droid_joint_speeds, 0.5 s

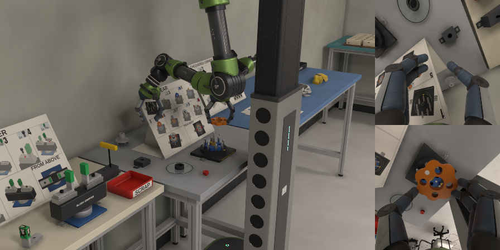R joints -85 -33 122 -30 -61 -130, 146 -12 157, 0 -2 -100, -73 -68 2, 69, tips 0 -46 145, 12 46 147, -12 34 146. L joints -14 -23 121 -36 -80 -116, 351 219 192, 0 0 -100, 65 76 1, 36, tips 0 27 145, 12 -26 146, -12 -26 147. Torso joints 842. Base. Camera -832 1705 856, 52 -78 -35, -83 -56 0

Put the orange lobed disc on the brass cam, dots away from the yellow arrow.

[0.12, 0.12, -0.41, 0.20, 0.42, -0.37, 0.57, 0.000, 0.000, 0.000, 0.000, 0.000, 0.000, 0.000, 0.000, 0.000, 0.00, 0.00, 0.00, 0.00, 0.00, 0.00, 0.71, 0.000, 0.000, 0.000, 0.000, 0.000, 0.000, 0.000, 0.000, 0.000, 0.000, 0.000, 0.000, 0.000]
